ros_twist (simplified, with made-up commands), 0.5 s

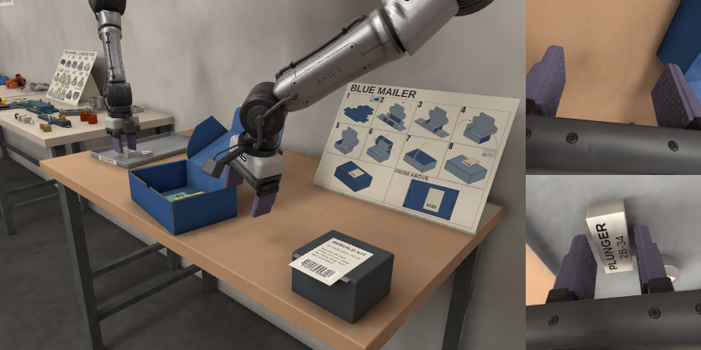R 59 -441 35, 0 0 -100, -100 -5 0, 37. L 186 293 120, -4 -32 -95, -12 -94 32, 80. Base. Camera 658 810 409, -66 -67 -34, -71 70 0

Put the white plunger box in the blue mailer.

right_twist: {linear: {x: 0.001, y: 0.000, z: -0.022}, angular: {x: 0.00, y: 0.00, z: 0.00}}
right_gripper: {position: 0.034}
left_twist: {linear: {x: 0.000, y: 0.000, z: 0.000}, angular: {x: 0.00, y: 0.00, z: 0.00}}
left_gripper: {position: 0.080}
cmd_vel: {linear: {x: 0.000, y: 0.000}, angular: {z: 0.000}}
